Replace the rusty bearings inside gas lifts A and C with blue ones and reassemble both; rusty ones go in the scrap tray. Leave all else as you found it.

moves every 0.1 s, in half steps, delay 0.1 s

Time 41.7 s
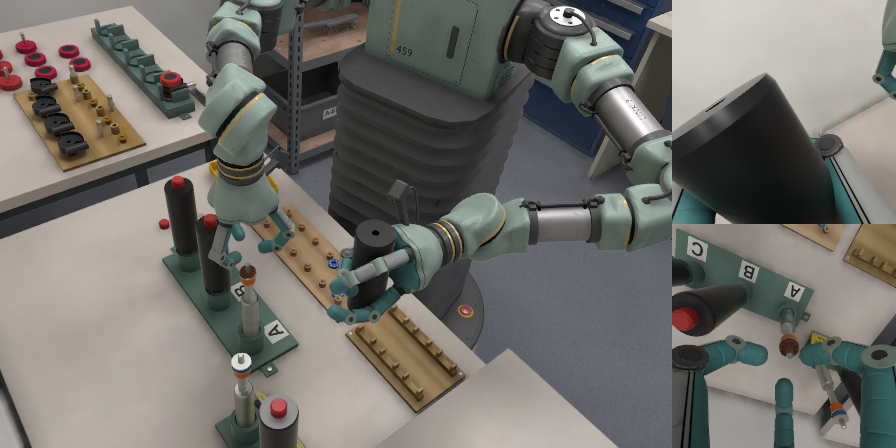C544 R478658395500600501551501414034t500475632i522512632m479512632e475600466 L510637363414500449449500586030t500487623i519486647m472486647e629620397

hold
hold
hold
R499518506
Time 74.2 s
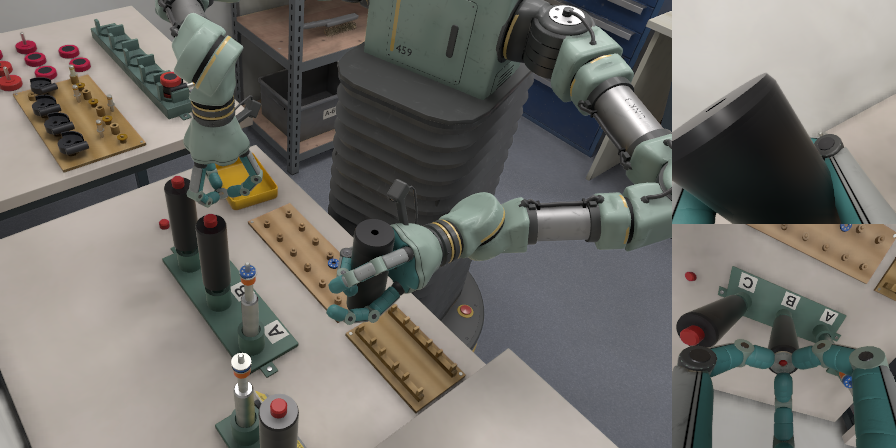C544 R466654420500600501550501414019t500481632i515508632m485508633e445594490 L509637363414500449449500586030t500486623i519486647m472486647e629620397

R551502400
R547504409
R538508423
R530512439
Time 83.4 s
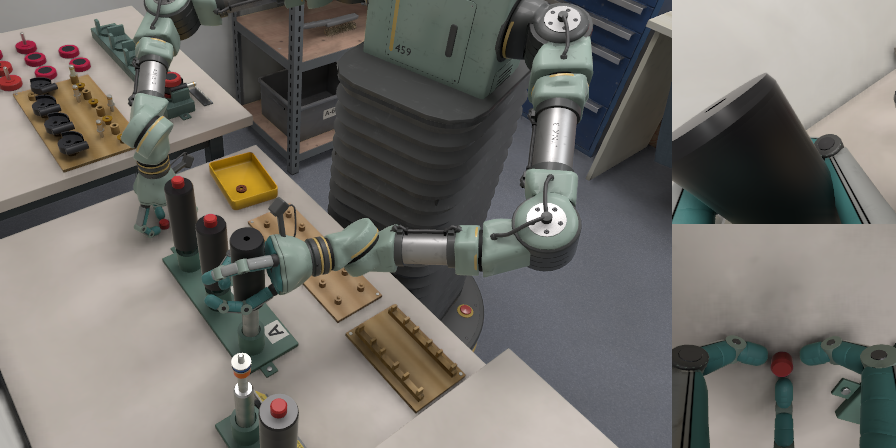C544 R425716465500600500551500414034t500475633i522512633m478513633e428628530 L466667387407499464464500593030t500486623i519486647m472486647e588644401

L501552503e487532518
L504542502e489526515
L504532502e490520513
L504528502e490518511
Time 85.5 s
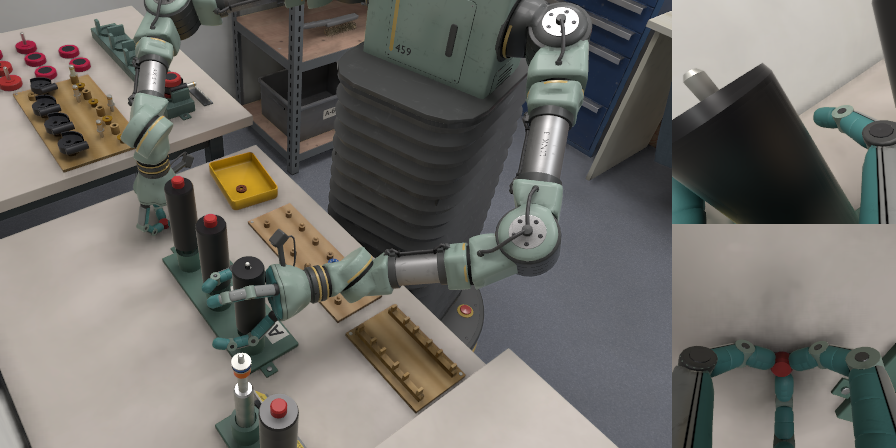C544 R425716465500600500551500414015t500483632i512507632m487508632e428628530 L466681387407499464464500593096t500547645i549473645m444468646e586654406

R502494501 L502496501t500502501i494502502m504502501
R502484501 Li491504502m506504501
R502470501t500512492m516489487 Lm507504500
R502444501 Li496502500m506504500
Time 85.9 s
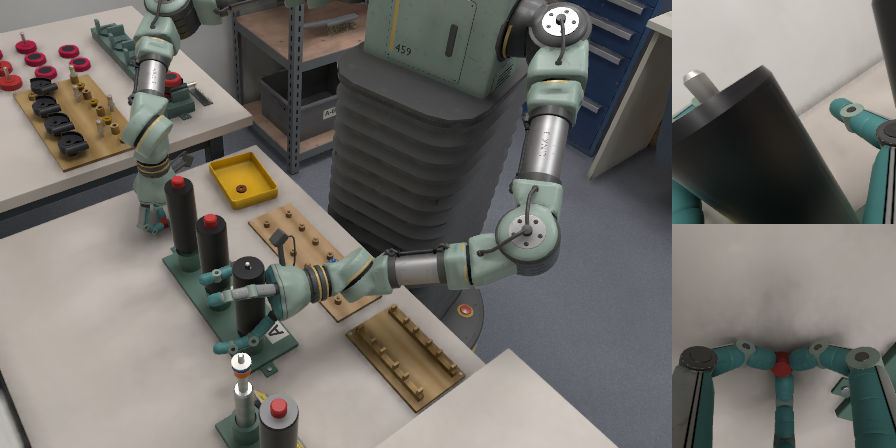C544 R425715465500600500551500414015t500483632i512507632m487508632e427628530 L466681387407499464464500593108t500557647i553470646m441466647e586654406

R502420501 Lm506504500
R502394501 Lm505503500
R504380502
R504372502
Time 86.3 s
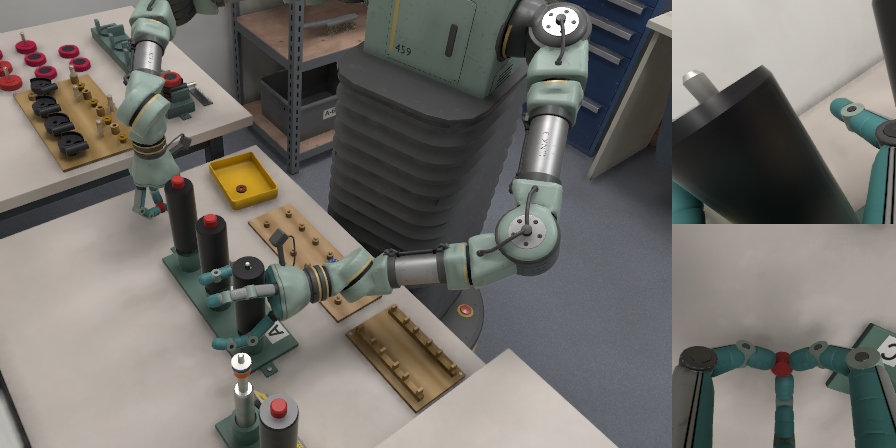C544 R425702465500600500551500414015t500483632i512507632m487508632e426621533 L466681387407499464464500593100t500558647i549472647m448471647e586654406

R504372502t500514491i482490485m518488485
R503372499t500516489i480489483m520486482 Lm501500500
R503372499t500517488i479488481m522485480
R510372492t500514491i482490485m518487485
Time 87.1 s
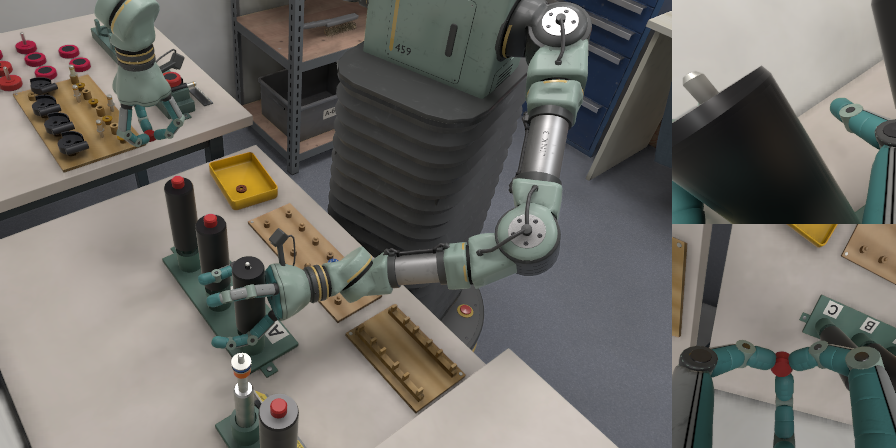C544 R428657461500600500550500414015t500483632i512507632m487508632e426596532 L466681387407499464464500593099t500558647i549472647m450471647e586654406

R578480404
R579494400
R579498402
R579498402
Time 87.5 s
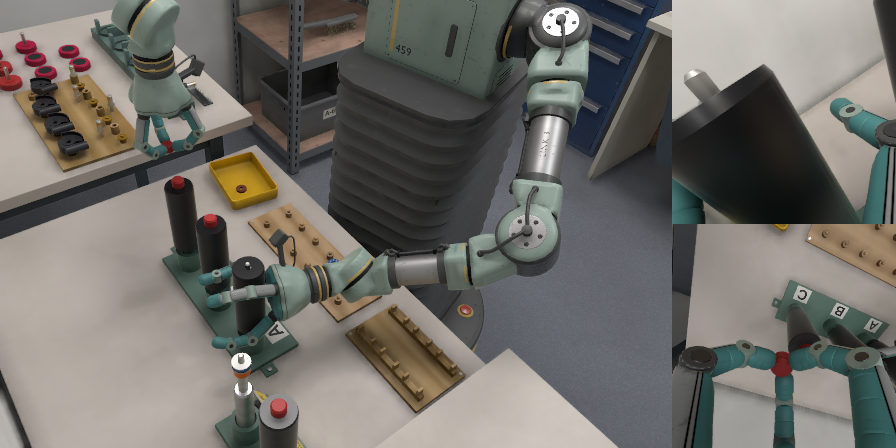C544 R441652443500600500551500414015t500483632i512507632m487508632e432592513 L466681387407499464464500593099t500558647i549472647m450471647e586654406

R580500403
R580500403
R580498403
R578498404
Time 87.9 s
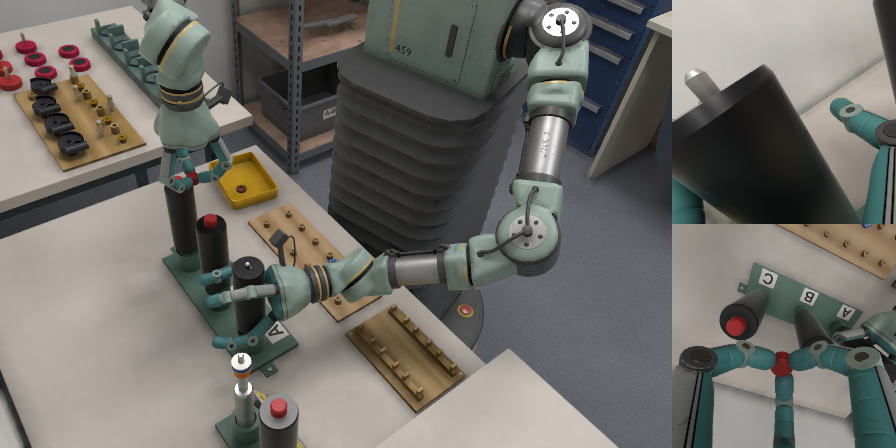C544 R455652424500600501550500414015t500483632i512507632m487508632e443593494 L466681387407499464464500593099t500558647i549472647m450471647e586654406

R578500404t500513491i484491486m516487486
R576502407t500515490i482490484m518486483
R574502411t500518487i479488480m521485479
R560506427
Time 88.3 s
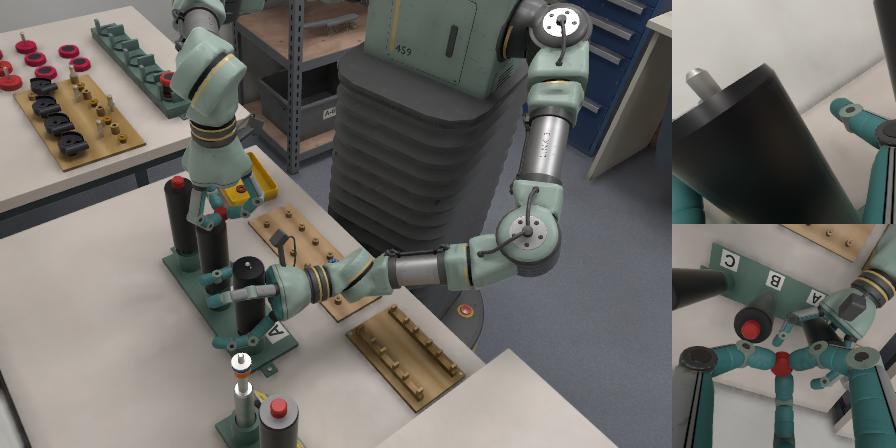C544 R469652405500600501550501414015t500483632i512507632m487508632e461594475 L466681387407499464464500593099t500558647i549472647m450471647e586654406

R545510446
R523508473t500516488i480489482m520485481
Rt500513491i484491487m516487486
R498498504t500512492i485491488m515487487
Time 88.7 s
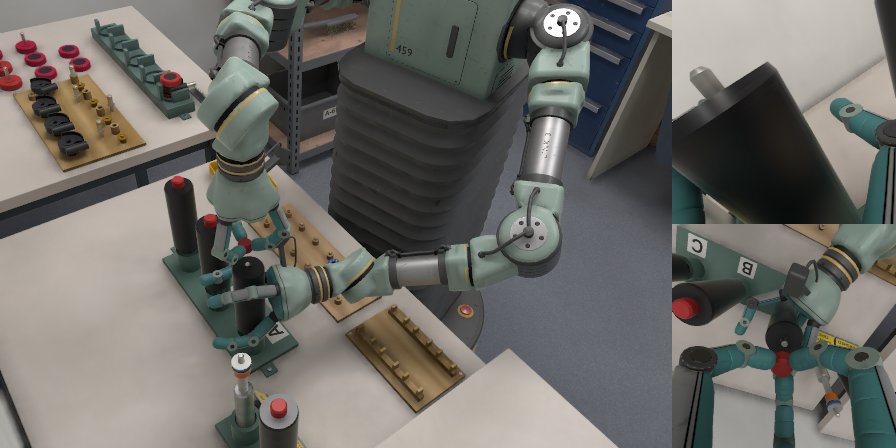C544 R479654393500600501551501414015t500483632i512507632m487508632e480597464 L466681386407499464464500593099t500558647i549472647m450471647e586654406

hold
hold
hold
hold
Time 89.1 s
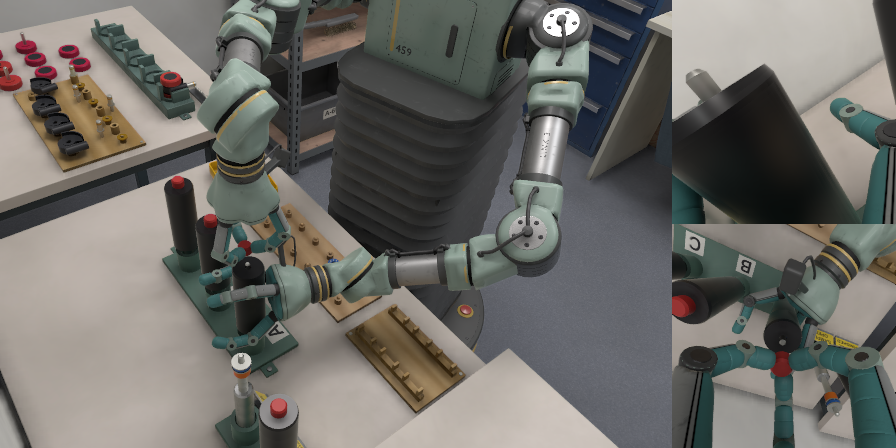C544 R478654392500600500550500414015t500483632i512507632m487507632e480597463 L466681387407499464464500593099t500558647i549472647m450471647e586654406

R500498509
R499498511 L498496504
R499498511
hold
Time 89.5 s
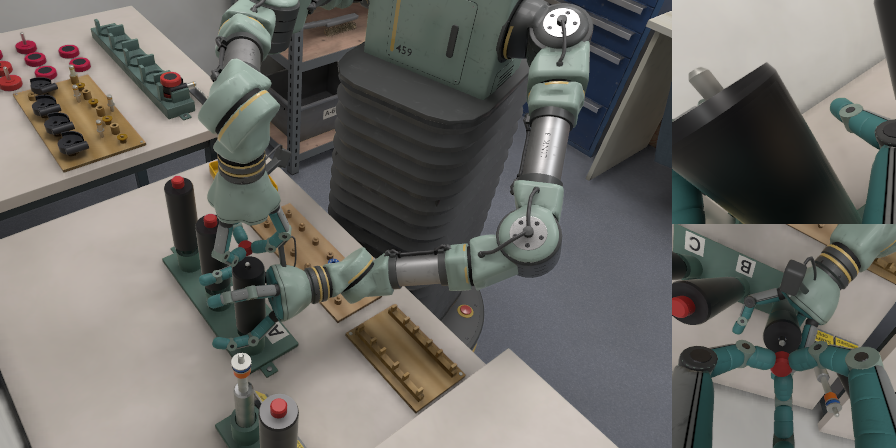C544 R478654393500600500550500414015t500483632i512506632m487507632e479597464 L466681387407499464464500593099t500558647i549472647m450471647e586654406

hold
hold
L518496508
R501500507 L538496513
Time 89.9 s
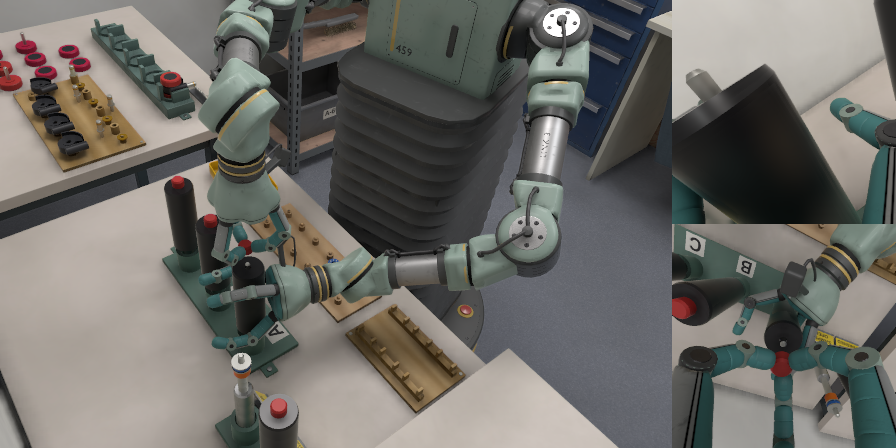C544 R478654393500600500551500414015t500483632i512506632m487507632e479597464 L466681387407499464464500593099t500558647i549472647m450471647e586654406

R501510507 L563498521
R504522506 L580498528
R504530506 L593498537
R504530506 L598496541
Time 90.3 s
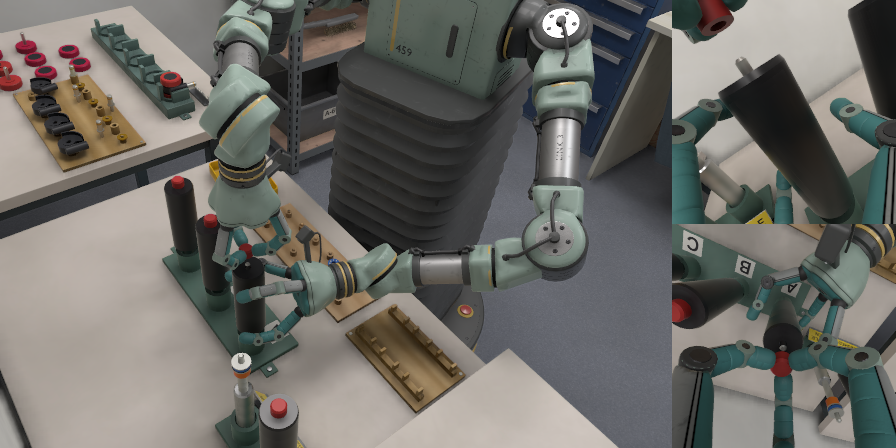C544 R479657393500600500551500414015t500483632i512506632m487507632e478598464 L478681390407499464464500593099t500558647i549472647m450471647e596654405

R501526507 L599490544e587490498
R499522506 L594486546499500497500
R499520506 L576484540
R499520506 L555484530
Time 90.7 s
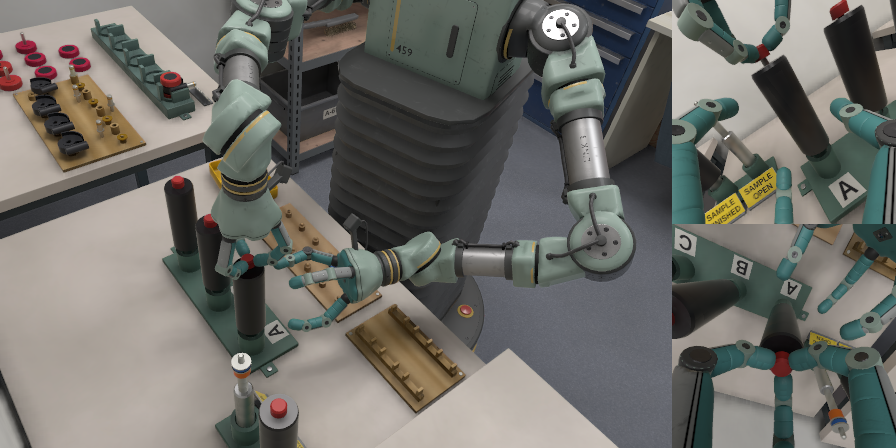C544 R479662393500600500551500414015t500483632i512506632m487507632e477602464 L497680398407500464464500593099t500558647i549472647m450471647e613653404

R499522506 L529490518500502500500
R499526506t500514491i484490487m516487486
R500526504t500516490i483489485m518486484 L499498502
Rt500517489i480489482m523488480
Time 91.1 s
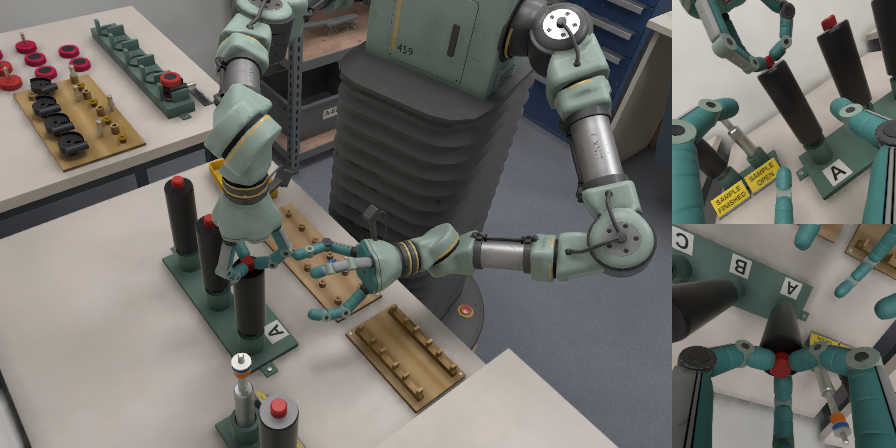C544 R479664393499600499550500414015t500482631i512507631m487507632e477603464 L503678401406500465465500594099t500558647i549472647m450471647e620651404

Rt500518489i479488481
hold
Rt500517489m523487480
hold
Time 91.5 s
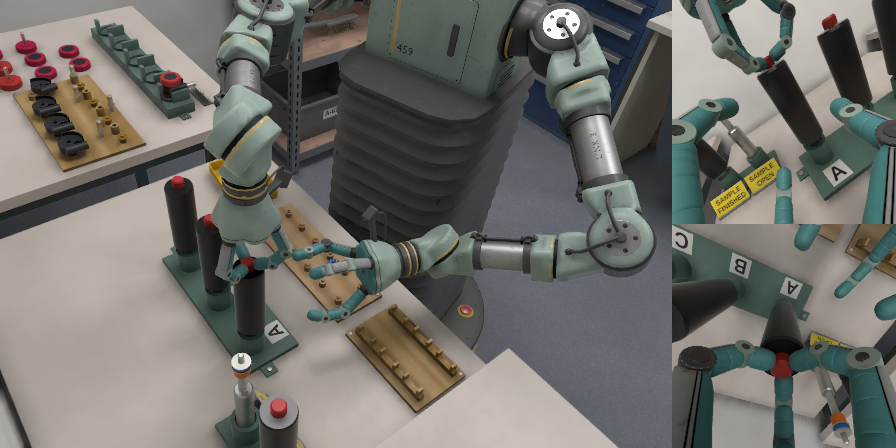C544 R479664393499600499550500414015t500483631i513507631m487507631e478603464 L503678400406500465465500594099t500558647i549472647m450471647e620651404

hold
hold
L497500501
hold
L497500501
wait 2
R502514505
R502506505
R500500504
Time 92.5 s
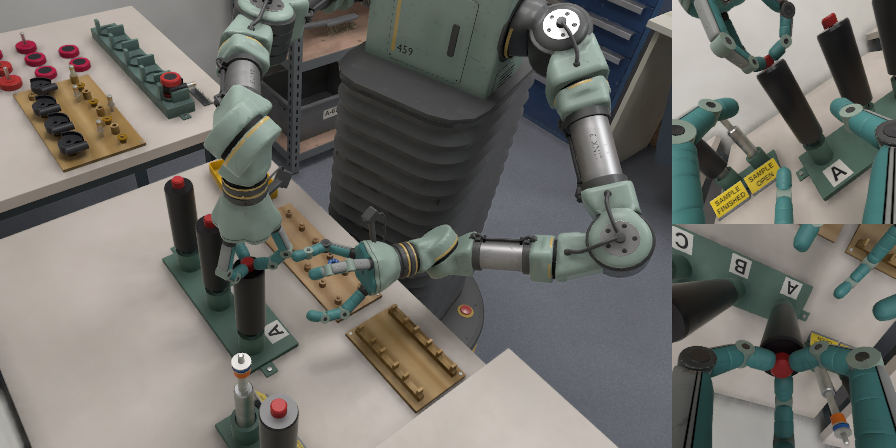C544 R479664393499600499550500414015t500483631i513507631m487507631e478603464 L502679400406500465465500594099t500558647i549472647m450471647e620651404

R499494506
R501492507
hold
Rt500514491i482490485m520489484
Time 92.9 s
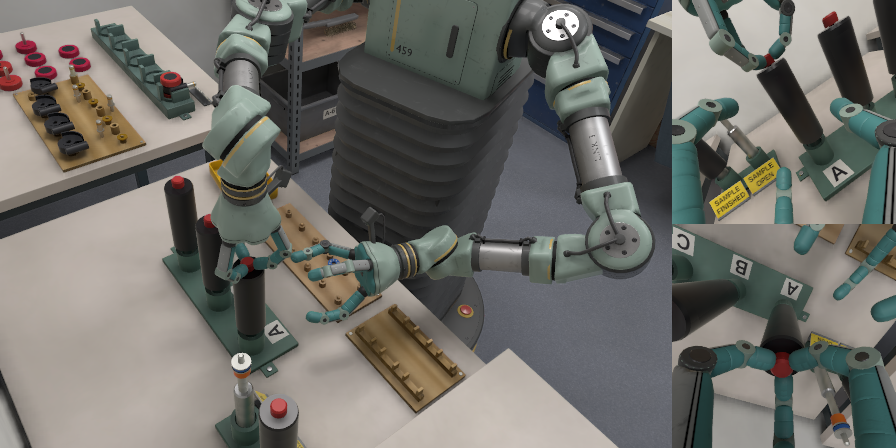C544 R479664393500600500550500414015t500483631i512507631m487507632e478603464 L502679400406500465465500594099t500558647i549472647m450471647e620651404

Rm519489484
Rt500516489i480489482m521488481
Rt500513492i483491487m517490486
Rt500504497i494497496m507496496
Rt500499500i501500500m499500500
Rt500498500i502501500m498501500
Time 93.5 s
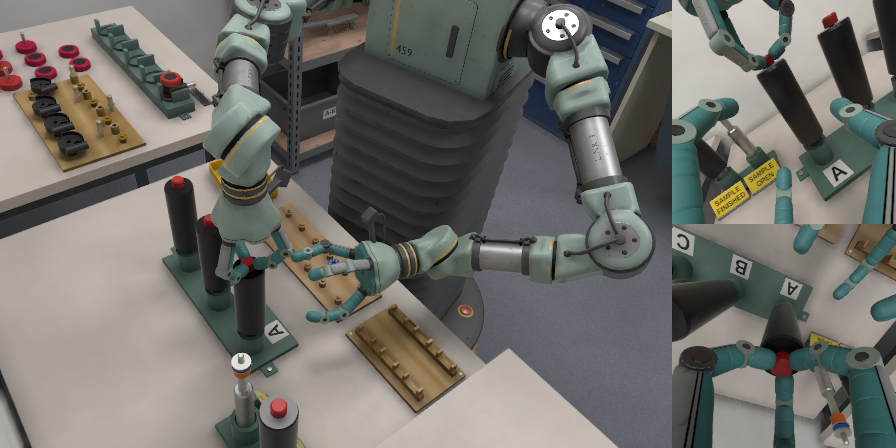C544 R479664393500600500550500414015t500483632i513507632m488508632e477602464 L502679400406500465465500594099t500558647i549472647m450471647e620651404

Rt500497500i503502500m497501500
Rt500496499i503502499m497501499
Rt500493500i507504500m492504499
Rt500495501i506504501m494503500
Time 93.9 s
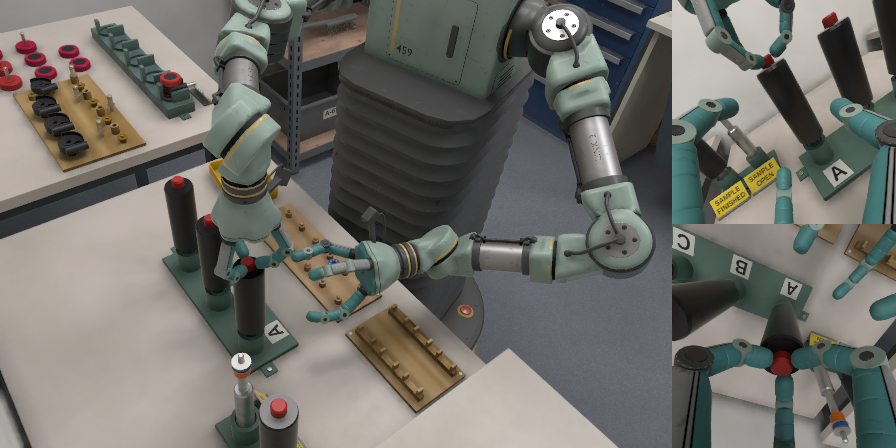C544 R479663393500600500550500414022t500479632i515508632m484509633e477602464 L502679400406500465465500594099t500558647i549472647m450471647e620651404

hold
hold
Ri501501500
hold
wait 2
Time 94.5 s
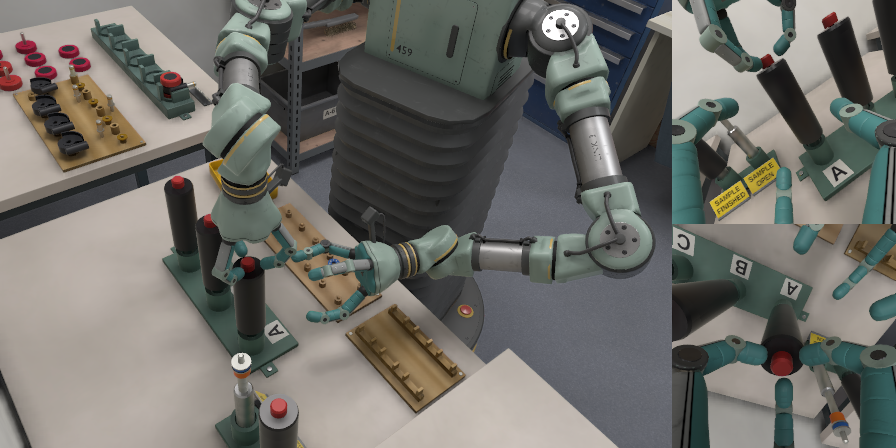C544 R479663393500600500550500414034t500474633i521512632m479512632e477602464 L502679400406500465465500594099t500558647i549472647m450471647e620651404

R500476504 L484496519
R498456508 L468496540
R484438526 L447496568
R467440548 L434496584
R445458571 L425496595
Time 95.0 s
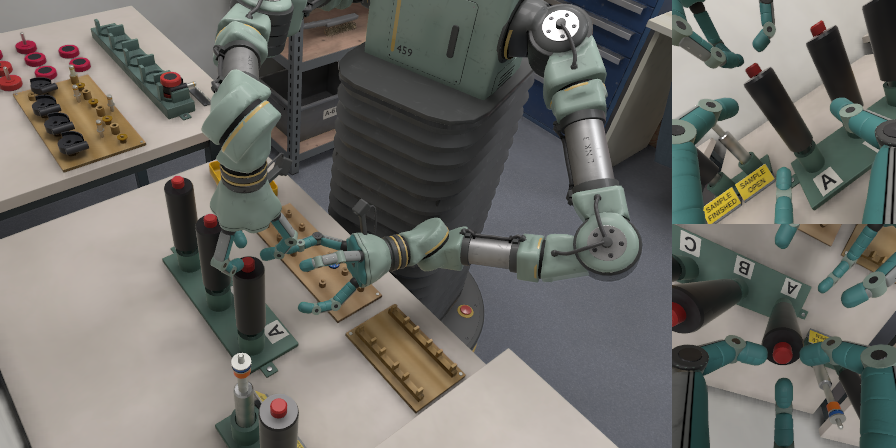C544 R478657394500600500551500414034t500474633i522512632m479512632e476598465 L497679406406500465465500594099t500558647i549472647m450471647e614654405

R432480590 L421496598
R424494597 L422496596
R425496600 L422498596
R425498600 L425496595e401538547
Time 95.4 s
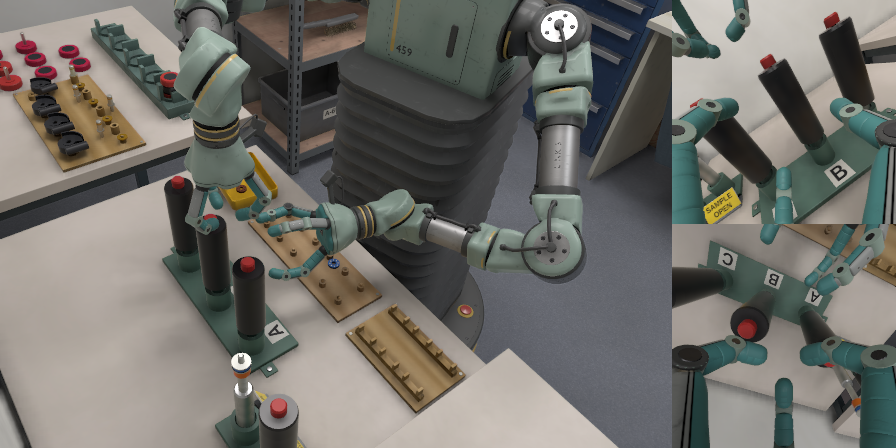C544 R467652409500600500550500414034t500474633i522512632m479512632e456593479 L483678424406500465465500594099t500558647i549472647m450471647e598664411

R425498600 L428496592e403532548
R424498597 L442496577e414516537
R428500592 L456498557e432502523
R444508573 L477496531e458492509
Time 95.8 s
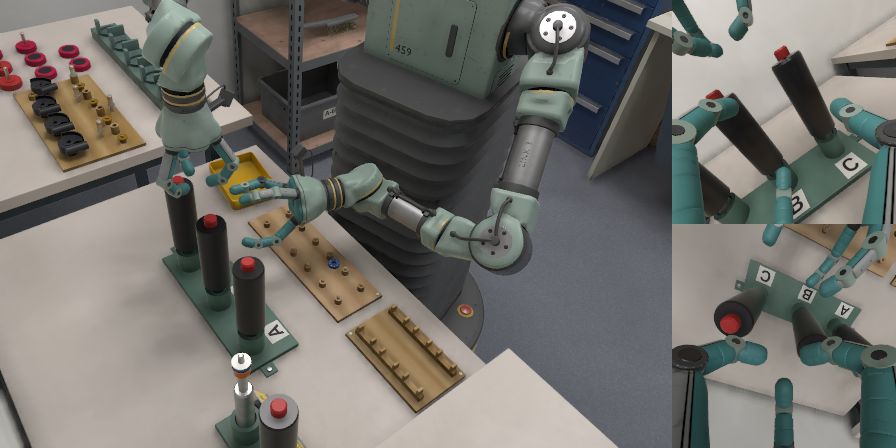C544 R452652428500600499550500414034t500474633i522512632m479512632e440592498 L470678441406500465465500594099t500558647i549472647m450471647e580670420

R464516549
R486514526
hold
hold
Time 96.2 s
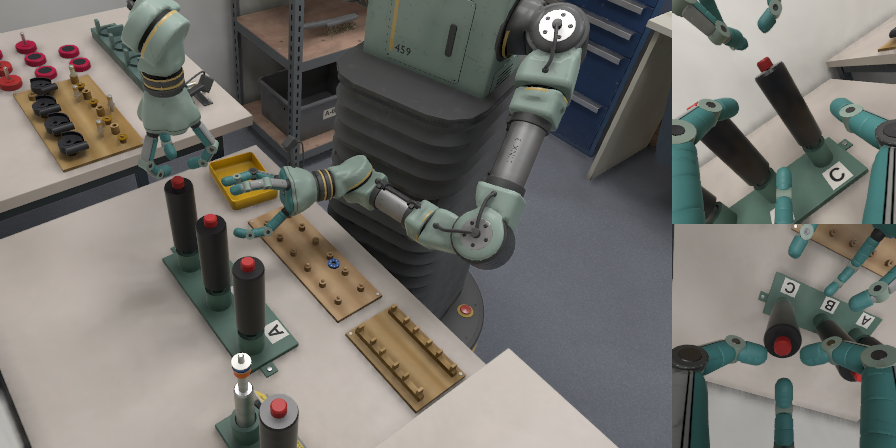C544 R444655439500600500551500414034t500474633i522512632m479512632e434594508 L467678445406500465465501594099t500558647i549472647m450471647e575669421

R502498501
hold
hold
hold
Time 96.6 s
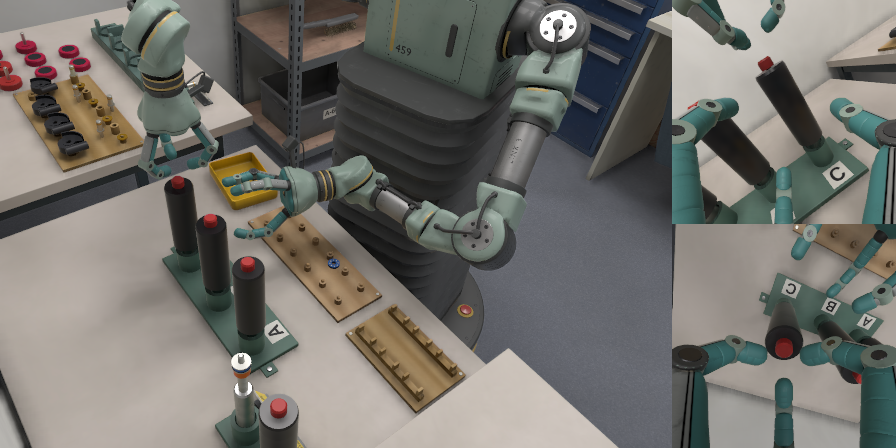C544 R444655439500600500550500414034t500474633i522512632m479512632e434594509 L467678445406500465465500594099t500558647i549472647m450471647e575669421

R505496498
R504496495 L506496501
R504496495
hold
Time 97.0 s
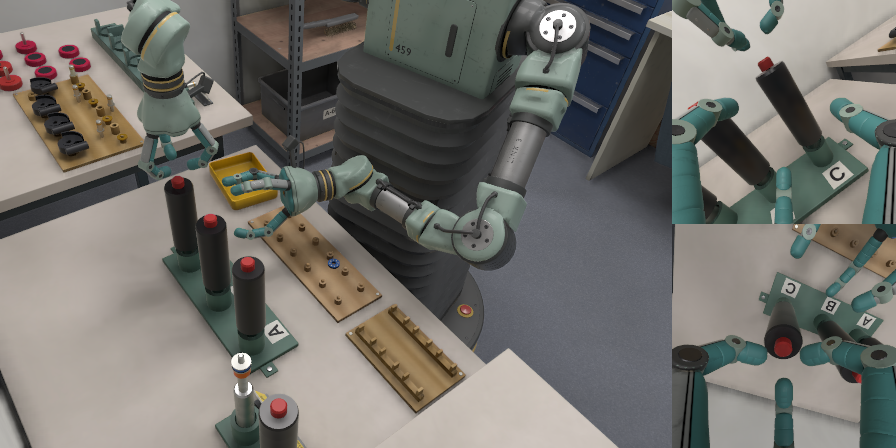C544 R444655438500600500550500414034t500474633i522512632m479512632e434594508 L467678445406500465465500594099t500558647i549472647m450471647e575669421

hold
hold
L481504489
L458508476
L427510462
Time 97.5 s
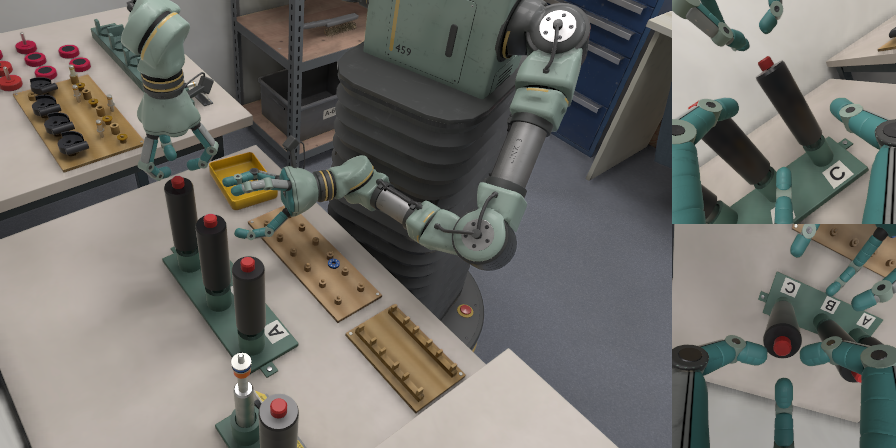C544 R444655438500600500550500414034t500474633i522512632m479512632e434594508 L466679445406500465465500594099t500558647i549472647m450471647e575669421

L408508455
L401504456
L404498460
L414496467
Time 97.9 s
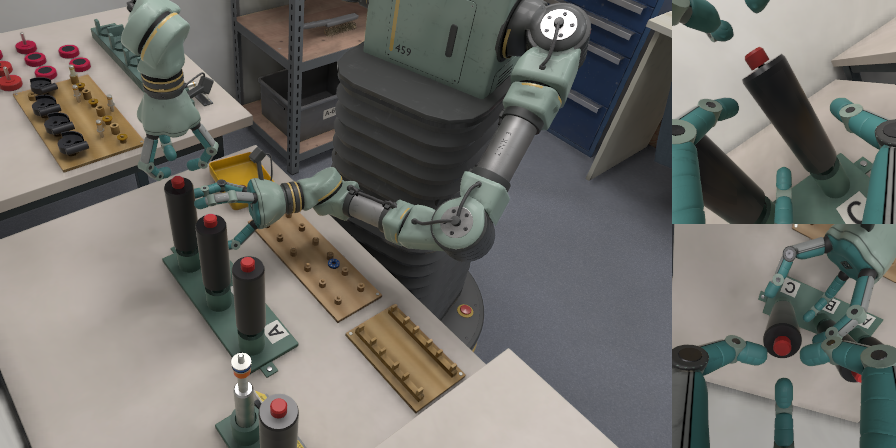C544 R444655438500600500550500414034t500474633i522512632m479512632e434594508 L450681437406500465465500594099t500558647i549472647m450471647e564665423

L424496474
L440496481
L455496488
L475496493
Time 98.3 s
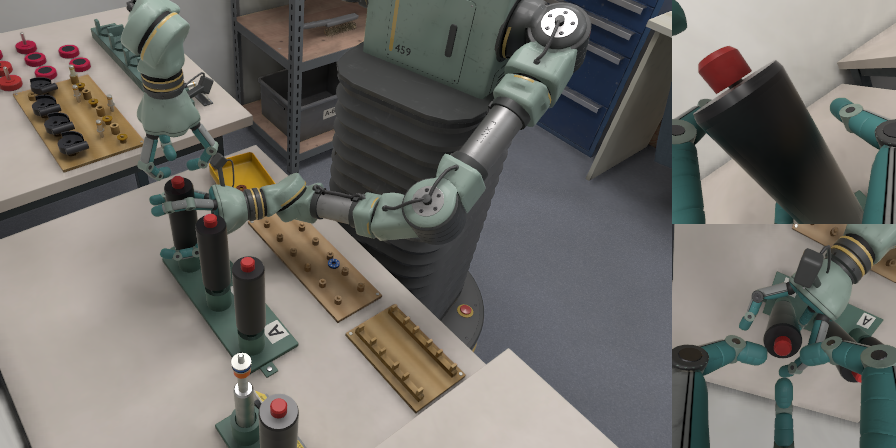C544 R444655438500600500550500414034t500474633i522512632m479512632e434594508 L434681432406500465465500594099t500558647i549472647m450471647e552660428

hold
hold
hold
hold
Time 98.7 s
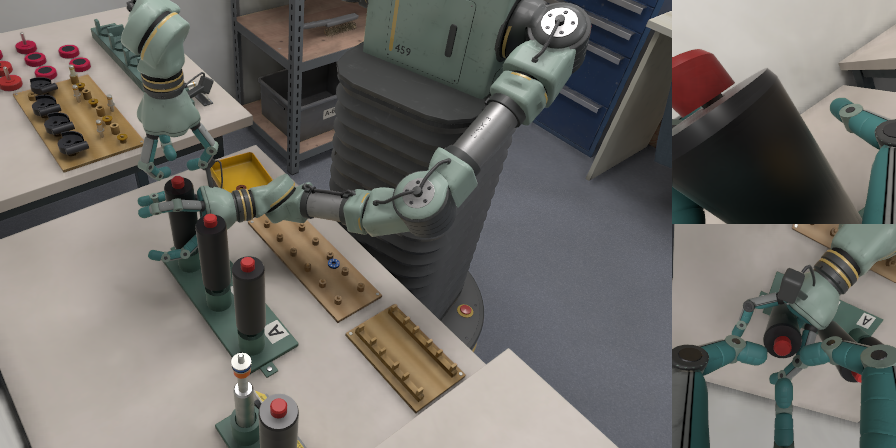C544 R444655438500600500550500414034t500474633i522512632m479512632e434594508 L431681431406500465465500594099t500558647i549472647m450471647e549659429

hold
Lt500479500i484509500m516510500
Lt500482503i486508501m514508501
Lt500478500i486508501m514508501
Lt500470492i488507501m512507501
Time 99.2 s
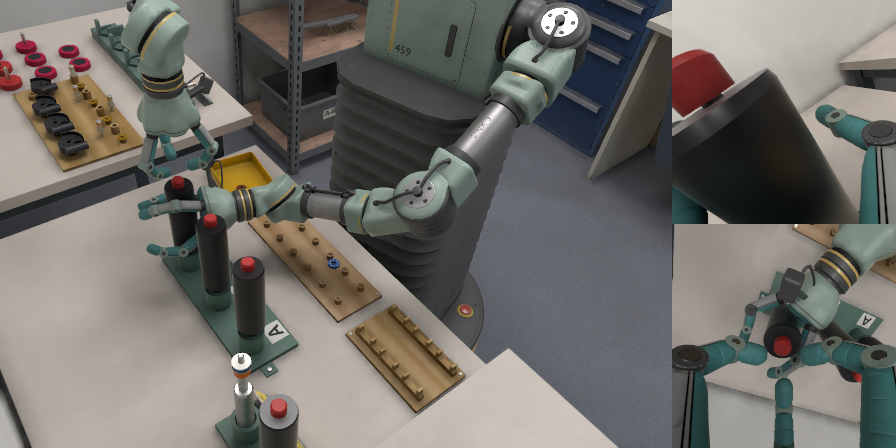C544 R444655438500600500551500414034t500474633i522512632m479512632e434594508 L431681431406500465465500594070t500541648i538478647m462478647e549659429

Lt500468487i487507500m512507500
Lt500472487i487507499m513507499
Lt500478489i487507498m510506499
Lt500482490i487507497
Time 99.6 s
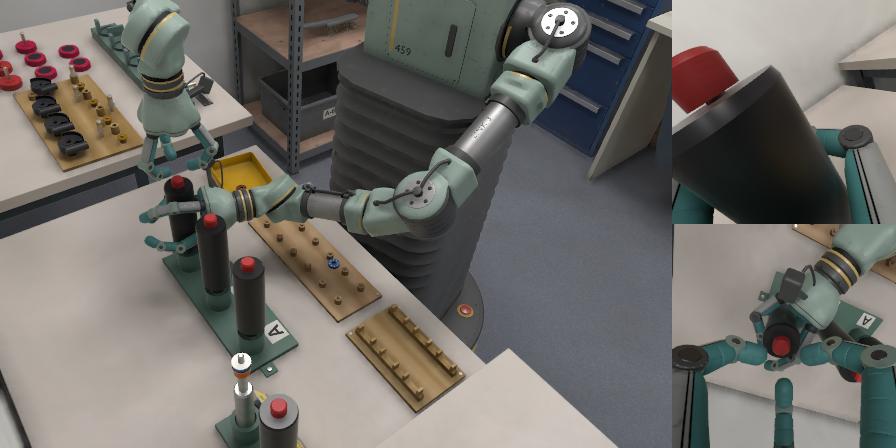C544 R444655438500600500550500414034t500474633i522512632m479512632e434594508 L431681431406500465465500594026t500506636i524486647m475486647e549659429

Lt500483491i487507497
Lt500485493i489507497m504502499
Lt500487496i495505499m505503499
Lt500486491i502504500m505505498
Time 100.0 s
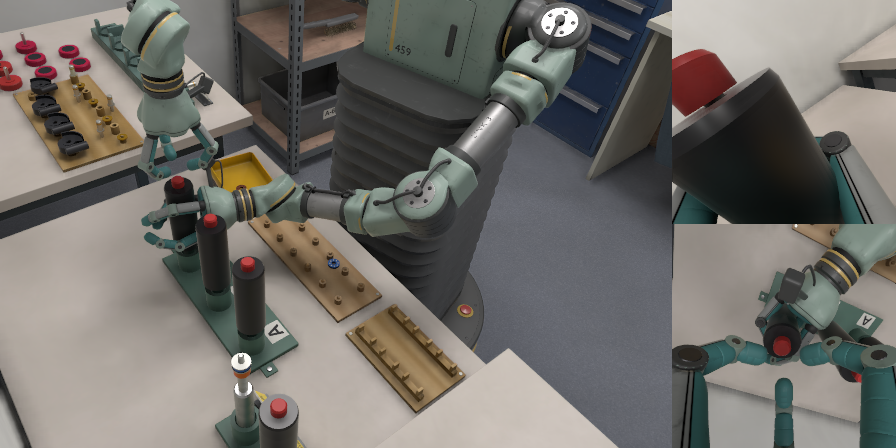C544 R444655438500600500550500414034t500474633i522512632m479512632e434594508 L431681431406500465465500594018t500490630i512489645m480486647e549659429

Lt500482477i510505502m504509498
R504500502 Lt500481478i516507501m503513498
R504512500 Li516508501m501517498
R503526499
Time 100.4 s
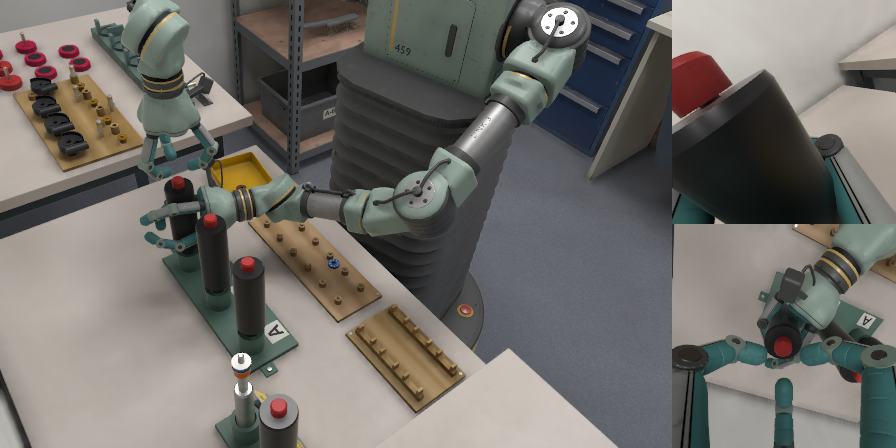C544 R444655438500600500550500414034t500474633i522512632m479512632e434594508 L431681431406500465465500594026t500486623i522485647m483485646e549659430

R502536501
R502536501 L502496501500500500500i493505498m497503500
R502532501 Li487508497m495505501
R504526502 Lm494508500
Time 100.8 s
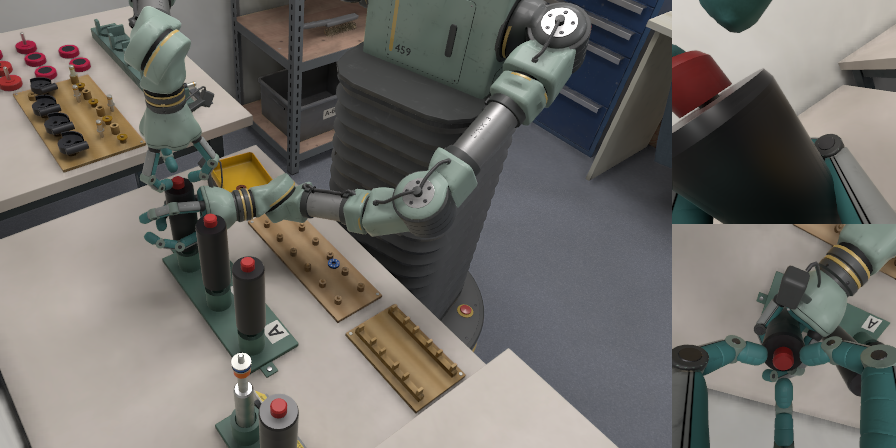C544 R444662438500600500551500414034t500474633i522512632m479512632e434598508 L431681431406500465465500594029t500485622i522484647m481484647e549659430

R504516502 L504496500i498510500m495514500
Li504508501m499517498
Lt499488489i507508502m503519497
hold
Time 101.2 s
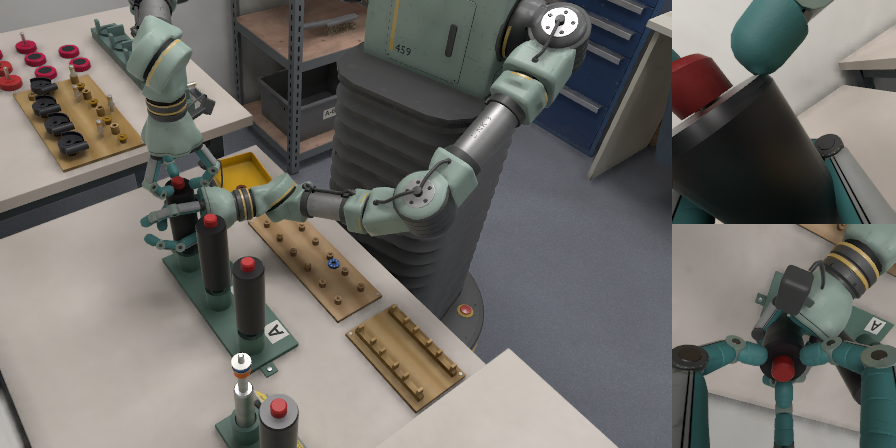C544 R444665438500600500550500414034t500475632i521512632m479512632e433600508 L431681431406500465465500594029t500484621i518483647m477487647e549659430

hold
Rt500500501i501500501
Rt500505500i496498500m504498500
hold
Rm504498500
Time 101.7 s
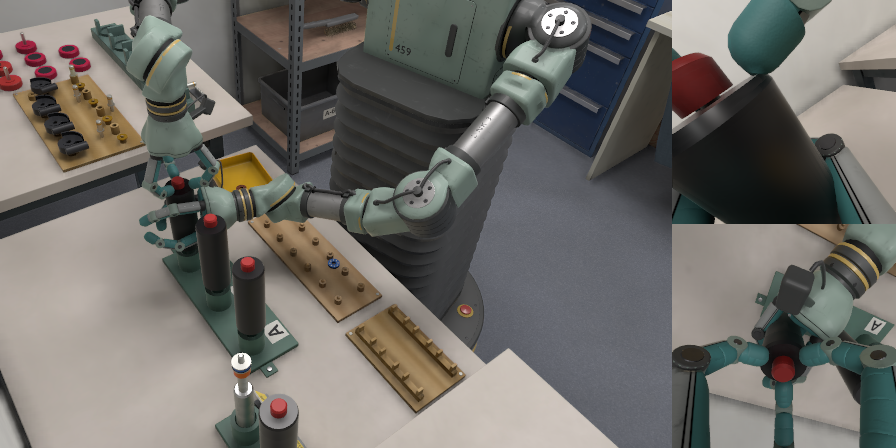C544 R444665438500600500550500414030t500477632i520512632m480511632e433600507 L431681431406500465465500594028t500486623i521482649m478489647e549659429

Rt500503500i496498500m504498500
Ri497498501m504498501
Rt500503501i497498501
Rt500503500i496498500m499500500
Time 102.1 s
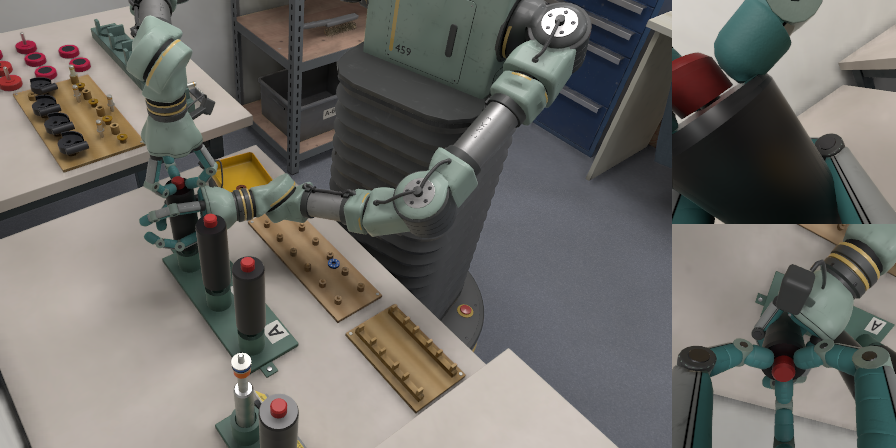C544 R444665438500600500550500414021t500481632i516509632m484509633e433600508 L431681431406500465465500594027t500486623i521482649m478489647e549659429

Rt500504500i496498500m499500500
Rt500504500i496497500
Rt500502499i496497498m506497497
Rt500508494i488492490m515491489
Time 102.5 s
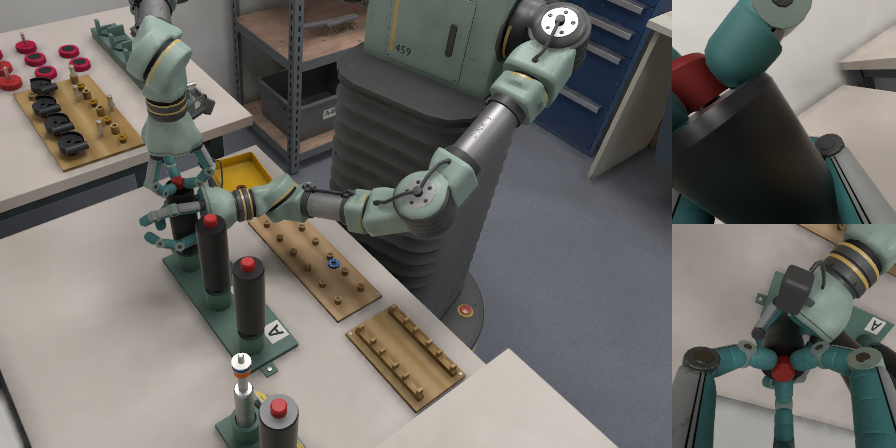C544 R444665438500600500550500414017t500484633i513508633m484509633e433600508 L431681431406500465465500594027t500487624i521482649m478489647e549659429

Rt500514489i480488482m523487481
Rt500516488i479488480m523487479
Rm522487481
R504492502i480489482
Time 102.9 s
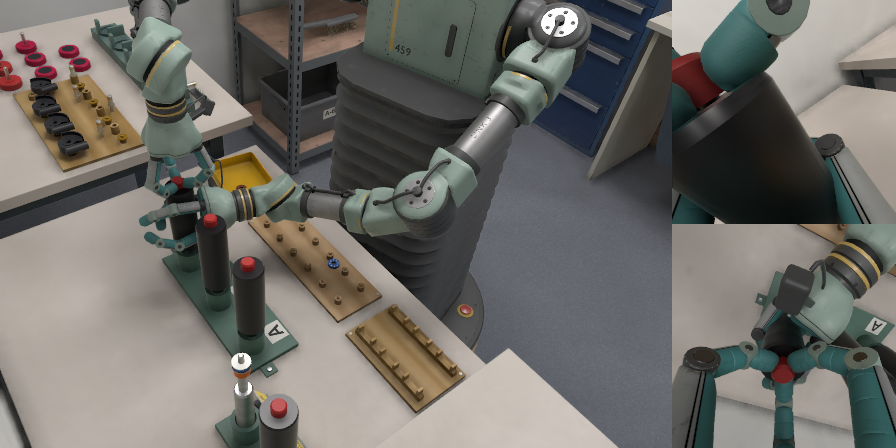C544 R444665438500600500550500414013t500486631i511506631m486508631e433600507 L431681431406500465465500594028t500486623i521482649m478489647e549659430

R504488502 L502498501
R502484501t500514490i480490484 L502500501
R502482501 L504502502
R503480499
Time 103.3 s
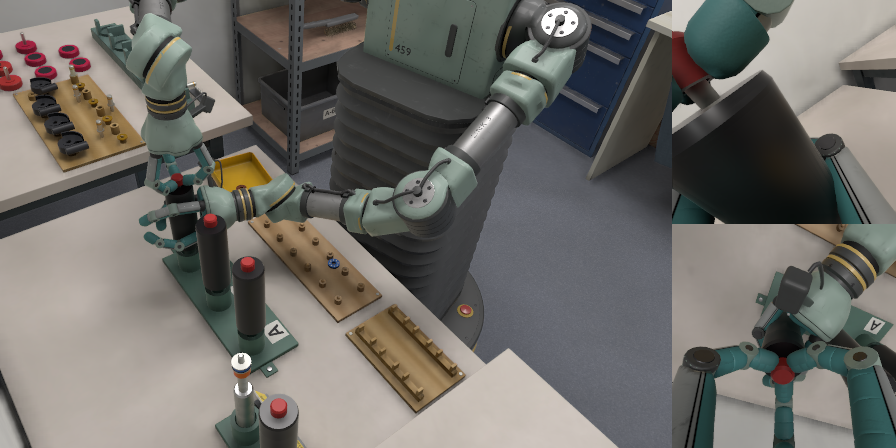C544 R444663438500600500551500414013t500486630i511505630m486508631e433599508 L431681431406500465465500594028t500486623i521482649m478489647e549659430

R503478499
R503472499
R504468502 L502502501
R504472502
